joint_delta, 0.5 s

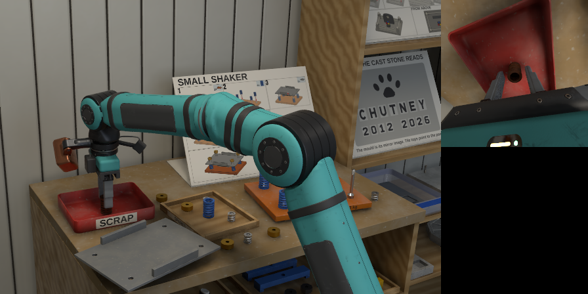R joints -2 26 76 0 78 -65, 916 34 42, 0 0 -100, -92 39 0, 44. Camera -315 905 762, 65 -67 -36, -71 -71 3

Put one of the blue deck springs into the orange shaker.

R519487478500536481500
